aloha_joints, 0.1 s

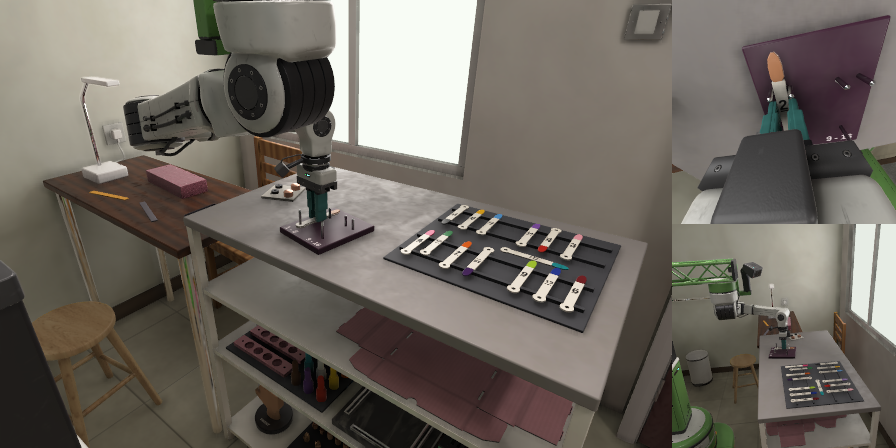R joints -92 76 100 111 -73 -86 -10, 648 217 881, 0 0 -100, -19 -98 0, 15. Torso joints 439. Base. Camera -81 -412 1321, 71 56 -44, 61 -79 -1
[-1.614, 1.319, 1.753, 1.941, -1.266, -1.496, -0.170, 0.16, 0.439, 0.000, 0.000, 0.000]

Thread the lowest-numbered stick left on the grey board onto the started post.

[-1.614, 1.318, 1.754, 1.940, -1.265, -1.495, -0.168, 0.26, 0.439, 0.000, 0.000, 0.000]
